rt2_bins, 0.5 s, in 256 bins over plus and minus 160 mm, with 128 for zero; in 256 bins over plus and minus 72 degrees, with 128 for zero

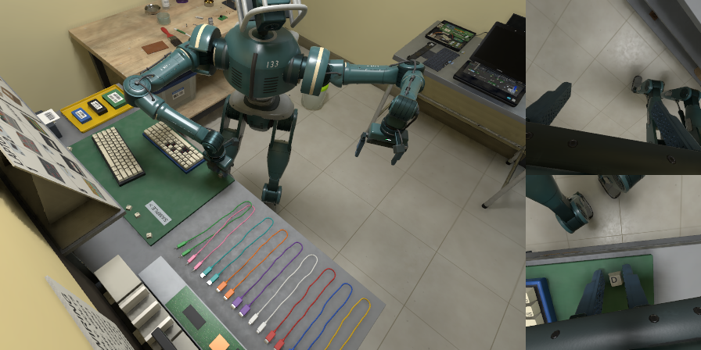R 358 -57 829, -16 6 -98, 38 93 0, 26. L 322 472 1069, 0 0 -100, 0 -100 0, 110. Base. Camera 1074 210 1825, -60 -8 -80, -24 97 8

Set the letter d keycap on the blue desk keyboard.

0 128 128 128 128 127 128 228 128 128 128 128 128 128 0 128 128 128
